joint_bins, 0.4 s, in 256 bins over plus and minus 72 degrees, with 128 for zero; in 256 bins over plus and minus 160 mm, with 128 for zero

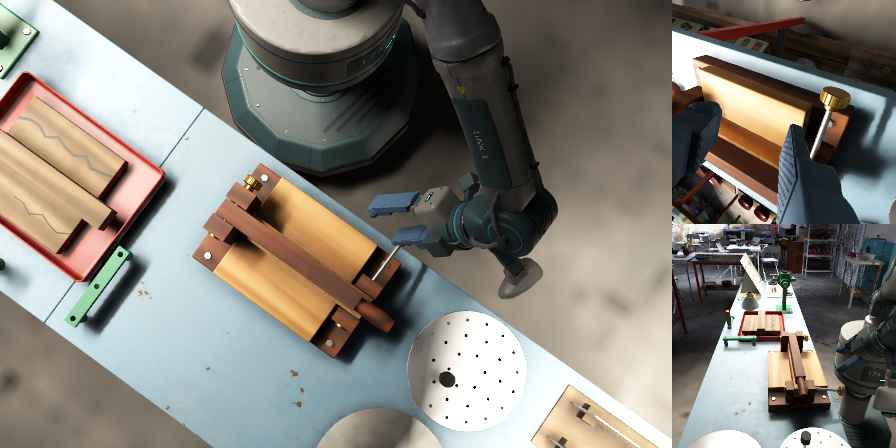R joints 17 25 102 -31 71 84, 447 -256 150, -38 -40 -84, 92 -2 -40, 50. Torso joints 79. Base. Camera 437 -390 1314, -6 6 -100, 71 71 0

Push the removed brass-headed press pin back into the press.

107 137 138 99 140 124 143 128 128 128 128
